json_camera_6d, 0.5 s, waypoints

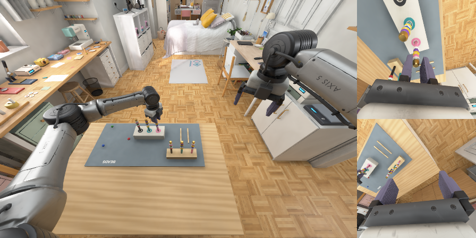R 256 -49 410, 0 66 75, 85 40 -35, 94. L -135 0 712, 1 66 75, 49 -66 57, 21. Base. Camera 705, 0 -66 -75
{"right": {"position": [0.256, -0.049, 0.410], "rotation": [0.529, -0.636, 0.562, 0.849, 0.396, -0.350], "gripper": 0.094}, "left": {"position": [-0.135, 0.000, 0.712], "rotation": [-0.869, -0.368, 0.329, 0.494, -0.657, 0.570], "gripper": 0.021}, "base": [0.000, 0.000, 0.000]}

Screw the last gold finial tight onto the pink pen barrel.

{"right": {"position": [0.256, -0.049, 0.410], "rotation": [0.529, -0.636, 0.562, 0.849, 0.396, -0.350], "gripper": 0.094}, "left": {"position": [-0.136, 0.000, 0.712], "rotation": [-0.829, 0.421, -0.368, -0.559, -0.620, 0.551], "gripper": 0.021}, "base": [0.000, 0.000, 0.000]}
